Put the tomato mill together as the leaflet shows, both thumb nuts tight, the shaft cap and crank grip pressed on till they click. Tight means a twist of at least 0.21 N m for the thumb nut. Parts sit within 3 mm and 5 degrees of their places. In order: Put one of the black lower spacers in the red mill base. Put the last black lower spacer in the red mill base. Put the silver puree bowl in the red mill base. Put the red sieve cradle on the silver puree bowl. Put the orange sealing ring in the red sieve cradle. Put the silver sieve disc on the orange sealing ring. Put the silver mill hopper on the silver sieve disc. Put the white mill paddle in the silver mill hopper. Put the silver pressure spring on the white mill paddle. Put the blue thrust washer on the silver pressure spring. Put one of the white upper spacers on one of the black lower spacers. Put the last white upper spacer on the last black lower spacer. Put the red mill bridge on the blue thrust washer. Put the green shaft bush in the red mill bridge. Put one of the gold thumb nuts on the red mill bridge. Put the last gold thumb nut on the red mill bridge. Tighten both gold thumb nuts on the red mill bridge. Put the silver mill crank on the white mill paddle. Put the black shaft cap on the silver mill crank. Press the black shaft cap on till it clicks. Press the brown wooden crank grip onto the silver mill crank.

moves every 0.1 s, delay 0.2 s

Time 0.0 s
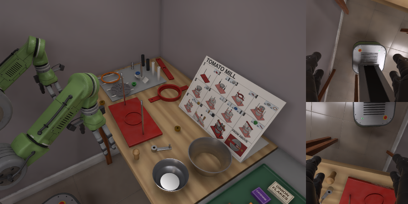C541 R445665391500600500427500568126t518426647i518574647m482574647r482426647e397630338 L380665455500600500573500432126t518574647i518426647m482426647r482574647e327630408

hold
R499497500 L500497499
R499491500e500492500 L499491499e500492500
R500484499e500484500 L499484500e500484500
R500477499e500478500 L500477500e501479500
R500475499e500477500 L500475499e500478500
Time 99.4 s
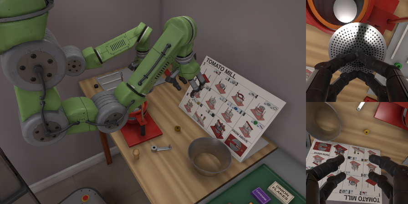C541 R531623417521595523427500568043t519470647i518530646m482530647r482470647e465610371 L486660475501600501427500568002t518509646i518491646m482496646r482506645e416612443

L481498463
L484499472
L488499483
Re501501501 L493500491e495497497
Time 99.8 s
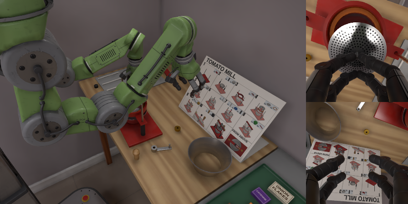C541 R531623417521595523427500568043t519470647i518530646m482530647r482470647e465610371 L479659456501600501427500568002t518509646i518491646m482496646r482506645e408618434

hold
hold
L498499500
hold
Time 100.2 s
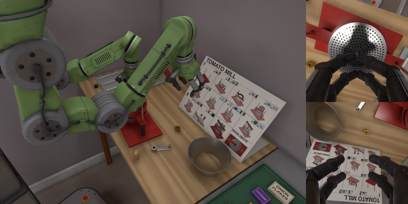C541 R531623417521595523427500568043t519470647i518530646m482530647r482470647e465610371 L477659451500600500427500568002t518509646i518491646m482496646r482506645e405618432

L498500499
L497506499502500498500
L497511499503500496500
L497511500503500497500
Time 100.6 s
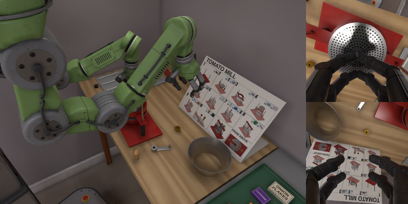C541 R531623417521595523427500568043t519470647i518530646m482530647r482470647e465610371 L476659451500600500427500568002t518509646i518491646m482496646r482506645e405618432

L498507500
L498505500
L498505500
L499504500
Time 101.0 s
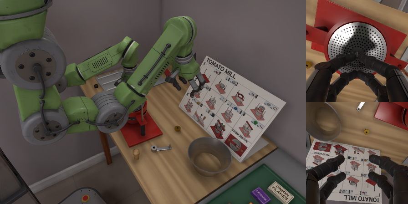C541 R531623417521595523427500568043t519470647i518530646m482530647r482470647e465610371 L476663451504600504427500568002t518509646i518491646m482496646r482506645e402622430

L499503500
hold
hold
R505512491498500502500t500498500i500503500m500503500r500498500e501501497 Lt500488494i500518491m500517491r500484491e501501501
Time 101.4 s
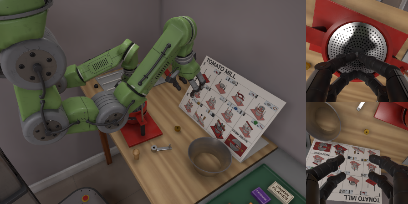C541 R531623417521595523427500568043t519470647i518530646m482530647r482470647e465610371 L476666451504600504427500568002t518509646i518491646m482496646r482506645e401623430

R512526482496500503500t500492500i500508500m500508500r500492500e502501494 L498500500t500496498i500506497m500506497r500494497e501502501
R517536476495500505500t500487500i500513500m500513500r500487500e504505492 Lt500501500i500499500m500499500r500501500
R519541473495500505500t500483500i500517500m500517500r500483500e508508494 Lt500501500i500499500r500501500
R520543472494500505500t500483500i500518500m500518500r500482500e510509495 Lt500502500i500499500m500498500r500501500
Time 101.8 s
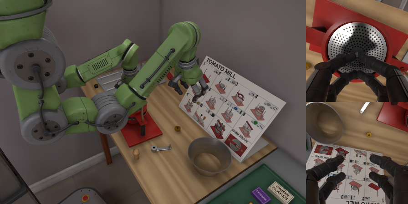C541 R534629413519596520427500568049t519467647i518533646m482532647r482468647e466611369 L476666451504600504427500568003t518509646i518491646m482495646r482507646e401623430

R520543472493500505500t500483500i500518500m500519500r500482500e512509496 Lt500502500i500498500m500498500r500502500e500498500
R520542472494500505500t500483500i500518500m500518500r500482500e514507497 Lt500506500i500495500m500493500r500506500
R520542472494500505500t500483499i500518499m500518499r500482499 L498496500t500511500i500489500m500486500r500512500
R519542472494500504500t500486499i500518498m500518498r500482498 L497484501t500513500i500487500m500483500r500515500
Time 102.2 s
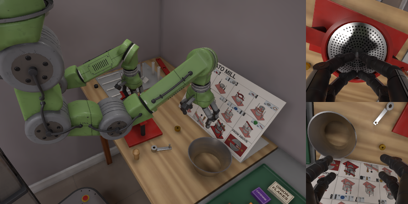C541 R543647402510599512427500568091t519446647i518553647m482554647r482446647e470614367 L476666451504600504427500568007t518512646i518488646m482493646r482509646e401623430

R518538474494500504500t500484495i500518494m500518494r500482494 L496469503r500512501
R514530479495500503500t500486493i500517491m500517491r500483491 L491460510501500499500t500504500m500493501
R510520485496500501500t500483490i500518489m500517489r500482489 L485456518501500498500
R504509493t500483488i500519488m500519488r500481488 L479455523502500498500
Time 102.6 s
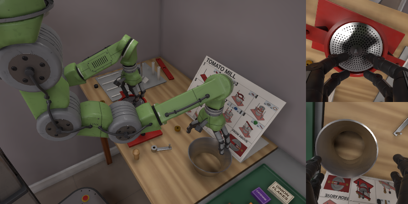C541 R551666390501600503427499568126t519425645i518576645m482577645r482423645e477616366 L475659452504600504427500568033t518525646i518476647m482477646r482523646e402621430

Rt500485488i500516490m500516490r500485490 L476458526502500499500r500501500
R498498500t500490491 L473466531502500499500
R498499500r500496497 L470476536503500498500
L467484540503500498500
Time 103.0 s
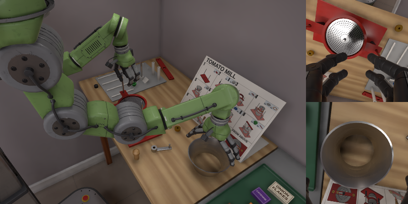C541 R554671386500600500427500568126t519404631i518599631m482599631r482402632e480616365 L468641461507600507427501568036t518526646i518474647m482474647r482525647e398612433

L466488541504500498500
L466490541504500498500
L465490541504500498500
L464490541504499497500
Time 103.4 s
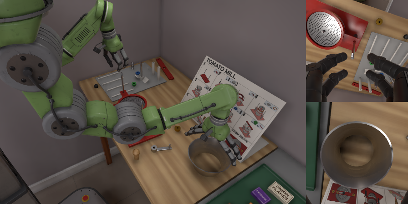C541 R554671386500600500427500568126t519399627i518603628m482603629r482398629e480616365 L455633477511599511427501569036t518526646i518474647m482474647r482526647e390609436

L465489541504499497500
L465490541503500498500
L466490541504500498500
L466490540504500497500
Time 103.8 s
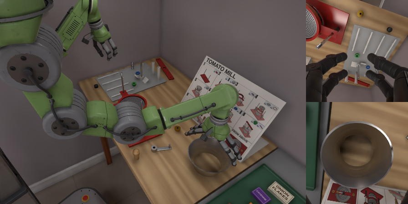C541 R554671386500600500427500568126t519399627i518603628m482603629r482398629e480616365 L441629495516598516427501568036t518526646i518474647m482474647r482526647e385609440

L467490539504500497500
L472491533503500498500
L479494524502499499500
L487496513502499499500
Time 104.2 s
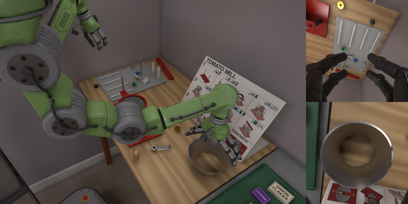C541 R554671386500600500427500568126t519399627i518603628m482603629r482398629e480616365 L427625512520596520427501569036t518526646i518474647m482474647r482526647e381609446

Le494480491
hold
hold
hold
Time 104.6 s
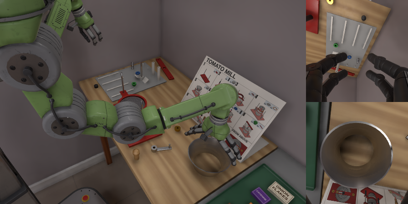C541 R554671386500600500427501568126t519399627i518603628m482603629r482398629e480616365 L422623519522595522427501568036t518526646i518474647m482474647r482526647e380608449

hold
L499500500
L499501500
Le495479490
hold
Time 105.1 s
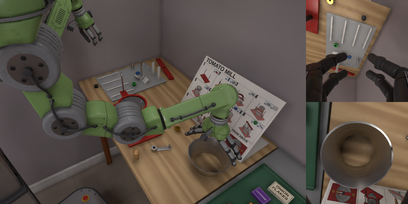C541 R554671386500600500427500568126t519399627i518603628m482603629r482398629e480616365 L422623519521595522427500568036t518526646i518474647m482474647r482526647e380609449

Le495478490
Le495478490
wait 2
R499510499500501501500
R499521498
R499524498
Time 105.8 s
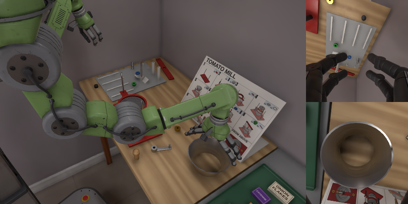C541 R554671386500600500427500568126t519399627i518603628m482603629r482398629e480616365 L422623519521595522427500568036t518526646i518474647m482474647r482526647e380609449

R499520499
R499514500
R498509500
R498504500
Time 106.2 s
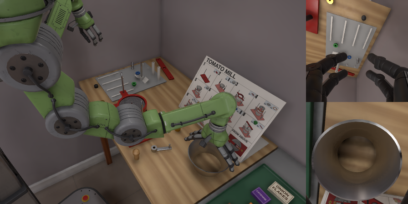C541 R554680385499600500427500569126t519399627i518603629m482603629r482398629e480619365 L422623519521595522427500568036t518526646i518474647m482474647r482526647e380609449

hold
hold
hold
hold
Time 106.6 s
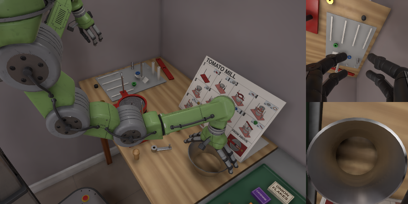C541 R554683386499600500427500569126t519399627i518603629m482603629r482398629e480619365 L422623519521595522427500568036t518526646i518474647m482474647r482526647e380609449

Rt500506505i500493504m500493504r500507504
Rt500511510i500487508m500487508r500513508
Rt500512510i500488507m500488507r500512508
Rt500512509i500489507m500490506r500512508
Rt500505504i500490507m500491506r500510507
Rt500504502i500495503m500492504r500507504
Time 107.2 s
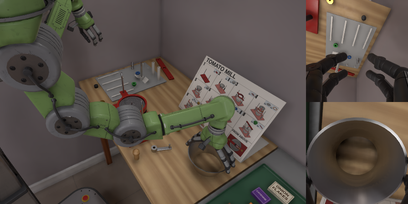C541 R554683386500600500427500569126t519410637i518591636m482591636r482409636e480620365 L422623519521595522427500568036t518526646i518474647m482474647r482526647e380609449

Rt500512505i500482508m500480509r500519508
Rt500521508i500469510m500467511r500533511
Rt500525509i500465511m500462512r500538512
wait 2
R496488504
R492476511
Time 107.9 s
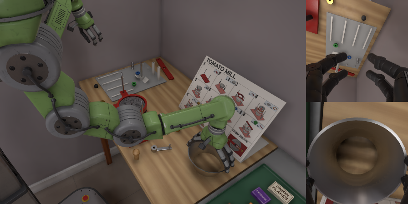C541 R554683386500600500427500568126t519412638i518587638m482588637r482412638e480619365 L422623519521595522427500568036t518526646i518474647m482474647r482526647e380609449

R487473526500498500500
R479478539500497500500
R475480545500497500500
R474481545500497501500
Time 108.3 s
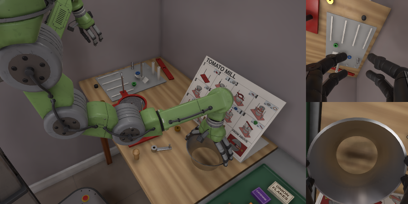C541 R551676391500600500426500568126t519413638i518588638m482588637r482412638e478618367 L422623519521595522427500568036t518526646i518474647m482474647r482526647e380609449

R474480544501497501500
R473480543501496500500
R472481542500496500500 L499499499
R471480542500497501500
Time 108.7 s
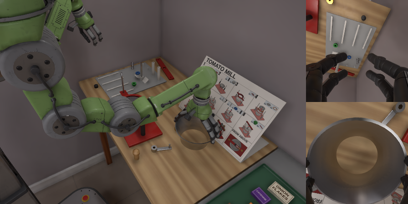C541 R541668410500600500423500564126t519413638i518587638m482588637r482412638e474617374 L422624519521595522427500568036t518526646i518474647m482474647r482526647e380609449

R470480541501497501500
R469481540501497501500
R467480538500497500500
R465480536500496500500
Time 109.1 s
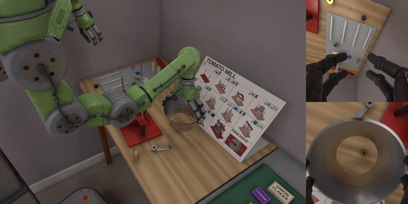C541 R529660428500600500420500560126t519413638i518587638m482588637r482412638e470614381 L422623519521595522427500568036t518526646i518474647m482474647r482526647e380609449

R462481534501496501500
R460481531501497501500
R457482526500497501500
R454482521500497501500
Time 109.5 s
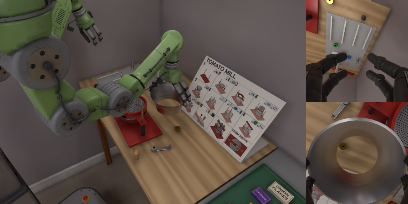C541 R514652444500600500417500556126t519413638i518587638m482588637r482412638e466611388 L422624519521595522427500568036t518526646i518474647m482474647r482526647e380609449

R451483514500497500500
R450484508500496500500t499524510
R451489497500496501500
R455495487500497501500
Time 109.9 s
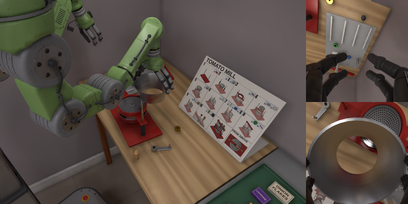C541 R495645454500600500415500553126t519413638i518587638m482588637r482412638e458608391 L422624519521595522427500568036t518526646i518474647m482474647r482526647e380609449

R465506483500498501500
R477514485500498501500
R488515490
R497509496
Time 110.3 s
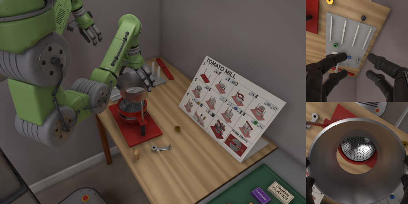C541 R476643451500600500413500549126t519412638i518587638m482588637r482412638e449608384 L422623519521595522427501568036t518526646i518474647m482474647r482526647e380609449

R500504499
R500501499
hold
hold
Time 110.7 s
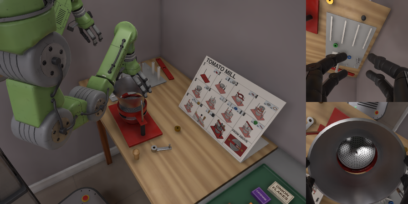C541 R473648449499600500412499548126t519412638i518587638m482588637r482412638e448612381 L422624519521595522427501568036t518526646i518474647m482474647r482526647e380609450

hold
hold
R500499498
hold
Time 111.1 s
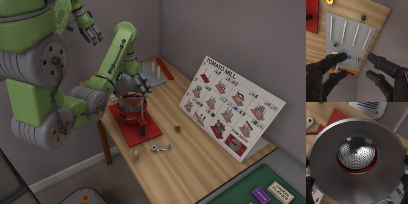C541 R473648449499600500412499548126t519412638i518587638m482588637r482412638e448612381 L422623519521595522427501568036t518526646i518474647m482474647r482526647e380609449

R500499498t498525509i501467511m501463512r501535512
R500499498
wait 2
R500507497
R500514496501500499500e498509495
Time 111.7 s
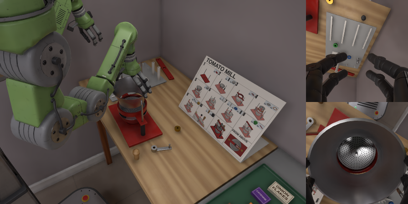C541 R473648448499600500412499548126t519413638i518587638m482588637r482412638e448612381 L422624519521595522427501568036t518526646i518474647m482474647r482526647e380609449

R500512497e498506495
R500506498e499501498
R500503499e500500499
R500503499
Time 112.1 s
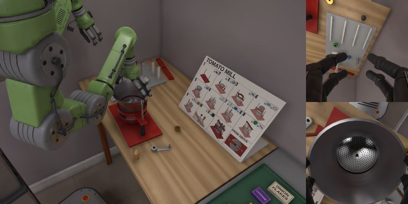C541 R473653448500600500412500548126t519413638i518587638m482588637r482412638e447615379 L422624519521595522427501568036t518526646i518474647m482474647r482526647e380609449

R499503499
R499503499
hold
hold
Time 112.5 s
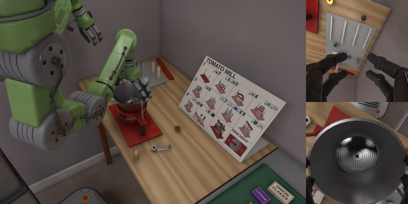C541 R473654448500600500412500548126t519413638i518587638m482588637r482412638e447615379 L422624519521595522427501568036t518526646i518474647m482474647r482526647e380609449

hold
Rt499512505i500484507m500481508r500517507 L512506496t500498499i500503499m500503499r500497499e505501499
Rt500499500i500500501m500500501r500500501 L526513494t500493498i500510497m500511497r500490497e509504498
Rt500499499i500501499m500501499r500499499 L537519492t500498500i500503499m500504499r500497499
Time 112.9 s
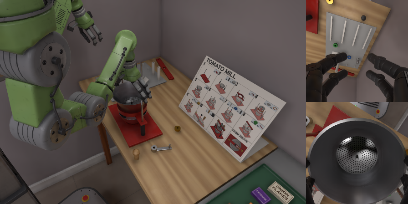C541 R473655448500600500412500548126t519413638i518588638m482588637r482412638e447616379 L422624519521595522427500568036t518526646i518474646m482474647r482526647e380609449

Rt500499499i500501499m500501499r500499499 L543521492501500499500t500494499i500509498m500510497r500490498
Rt500499498i500501498m500501498r500499498 L545523491t500502502i500496502m500495502r500504502
R500500498t500498498i500502498m500502498r500498498 L545523491502501499500t500503501m500494502
Rt500492493i500510494m500509494r500491494 L545522491m500493502
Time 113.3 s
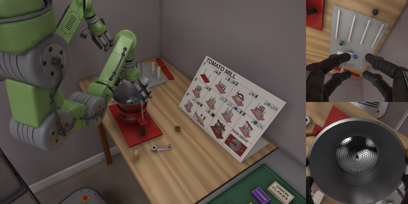C541 R473655448500600501412500548126t519410636i518590636m482591636r482410636e447616379 L438633517521595522427500568022t518520645i518482644m482483644r482518645e385612449

Rt500489491i500512493m500511493r500488493 L545522490501500498500
L544522491501500498500
R500497499t500496497 L542522491
R505485497m500503498 L536518492501500498500
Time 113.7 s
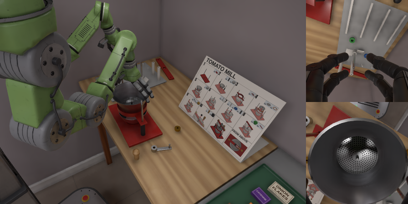C541 R473655448500600501412500548126t519401628i518600630m482598631r482400630e447616379 L458643514522595523427500568032t518524647i518477647m482476647r482523647e393616450

R511472493501501499500 L527513494
R525470484504503498500e503475489 L515506496e506502500
R538475477505505497500
R544478473506506496500
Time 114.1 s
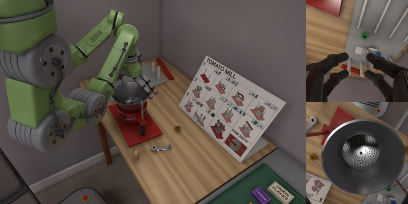C541 R477647446501600502413500549126t519399627i518602628m482602629r482397628e447612378 L472650511523594524427500568032t518524647i518477647m482476647r482523647e400616450

R546480473506506496500
R546480474506506496500
R546480474505506495500
R546480474505506495500
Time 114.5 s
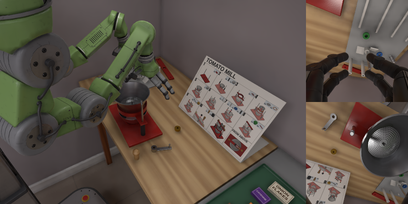C541 R496638435506599511417499556126t519399627i518602628m482602629r482397628e450607372 L472650511523594524427501568032t518524647i518477647m482476647r482523647e401617450

R546480474505506495500 L499500500
R545480474505506495500
R544480475505506494500
R537483478504505495500
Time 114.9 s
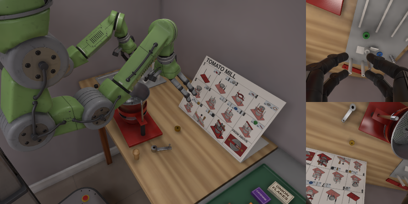C541 R517630425513597518422499563126t519399627i518602628m482602629r482397628e455606370 L472650511523594524427501568032t518524647i518477647m482476647r482523647e401617450

R528487483503504496500 L499499499
R515492491
hold
R498498500500501499500
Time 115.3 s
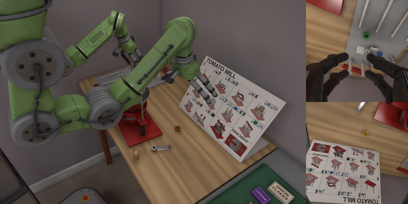C541 R532624417520595523426499568126t519399627i518602628m482602629r482397628e462605369 L472650511523594524427501568032t518524647i518477647m482476647r482523647e401617450

hold
R498500499
hold
B507503500
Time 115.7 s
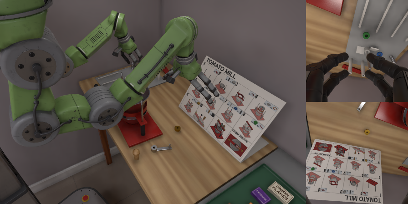C541 R532623416521595523427500568126t519399627i518602628m482602629r482397628e463605369 L472650511523594524427501568032t518524647i518477647m482476647r482523647e401617450

B518508500
B530514500
R501501507 B538518500
B542519499
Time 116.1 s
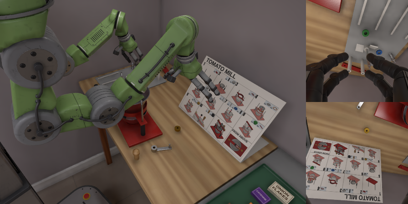C541 R533623419521595523427499568126t519399627i518602628m482602629r482397628e464605372 L473649514524594525427500568032t518524647i518477647m482476647r482523647e402617453

L500503505500500500500 B541518499
Re499496499 L499499499e500502499 B534515500
B523511500
B510505500
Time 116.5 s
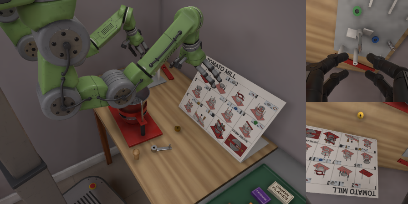C541 R540624441521595522427500569126t519399627i518602628m482602629r482397628e470605390 L480651535523594524427501568032t518524647i518477647m482476647r482524647e408617471

hold
hold
hold
hold
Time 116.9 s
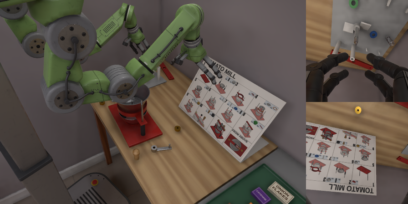C541 R541623443521595523427500569126t519399627i518602628m482602629r482397628e470604395 L481650538524594525427500568032t518524647i518477647m482476647r482524647e409618476

hold
hold
hold
hold
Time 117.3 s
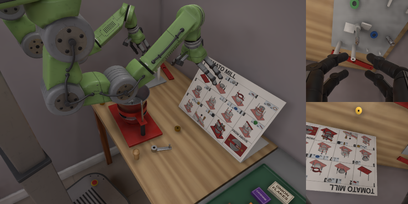C541 R542624444521595523427500569126t519399627i518602628m482602629r482397628e471604395 L482650538523594525427500568032t518524647i518477647m482476647r482524647e410617477

hold
hold
L500506500
L501513500
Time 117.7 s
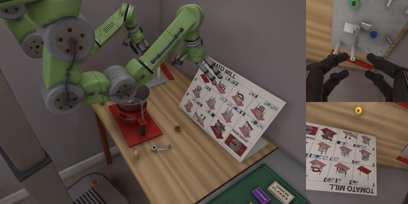C541 R541623443521595523427500569126t519399627i518602628m482602629r482397628e471604395 L481650538524594525427500568032t518524647i518477647m482476647r482524647e410618477

L501511500
hold
hold
hold
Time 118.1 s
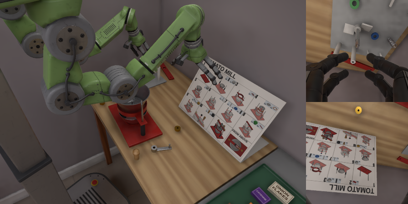C541 R541624444521595523427500569126t519399627i518602628m482602629r482397628e471604395 L482654538523594525427500568032t518524647i518477647m482476647r482524647e409618476

hold
hold
L499499500
hold
